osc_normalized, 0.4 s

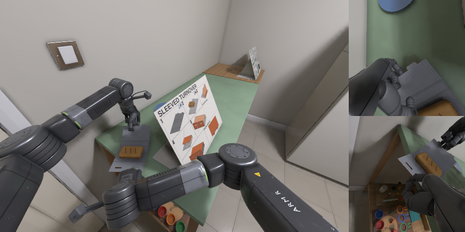R 381 170 777, 6 2 -100, 95 32 7, 0, tips 33 78 94, 29 109 121, 5 40 64, -10 38 59, -22 38 55. L 621 197 858, -51 1 -86, -86 2 51, 28, tips 16 -17 107, 16 -78 108, 6 -43 74, -10 -40 66, -21 -39 60. Base. Camera 164 2 1288, 80 0 -60, 0 -100 0

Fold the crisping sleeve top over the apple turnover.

[0.000, 0.000, 0.000, 0.000, 0.000, 0.000, 1.00, 0.000, 0.000, 0.000, 0.004, 0.003, 0.005, 0.000, 0.000, 0.000, 0.000, 0.000, 0.000, 0.000, 0.000, 0.000, -0.187, 0.003, 0.154, 0.007, 0.052, 0.002, 0.42, 0.000, 0.000, 0.000, 0.000, 0.000, 0.000, 0.000, 0.000, 0.000, 0.000, 0.000, 0.000, 0.000, 0.000, 0.000, 0.000, 0.000, 0.000]
